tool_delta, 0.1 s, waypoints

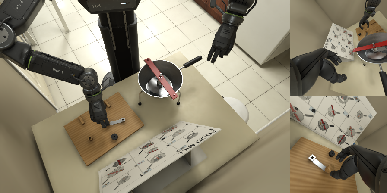R -180 774 308, 0 100 0, 25 0 -97, 35, tips 13 15 105, 20 63 106, 5 62 105, -8 34 55, -18 33 50. L 239 552 468, 0 100 0, 42 0 91, 36, tips 12 -15 105, 20 -64 105, 5 -64 106, -8 -34 56, -18 -33 50. Base. Camera 857, -1 88 47, 100 1 0

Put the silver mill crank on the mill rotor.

R500500539500500499500i500499500m500500500r500500500l501500500 L500500500501500501501t500500500i500500501r500500500l500500500 B500500500
